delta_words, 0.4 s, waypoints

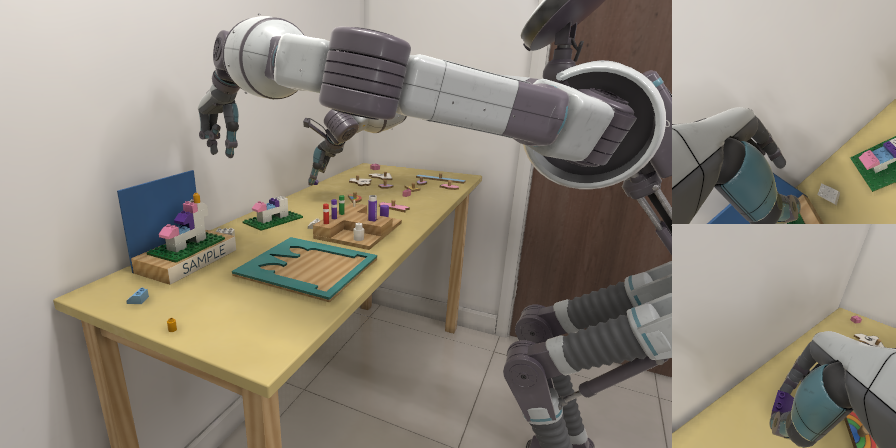R -81 377 1496, -39 92 3, 10 1 99, 13, tips 22 35 153, 23 81 155, 8 55 79. L -292 206 1129, -1 100 -1, 77 0 -64, 26, tips 21 -26 153, 22 -90 155, 9 -54 93. Base. Camera 461, 0 34 94, 100 1 0

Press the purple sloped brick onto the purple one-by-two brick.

R left 2 down 42 near 81 cw 19 tipright 1 close 13t502514496i502487496m500500500 L right 0 tipaway 0t500500500i499500500m500500500 B500500500
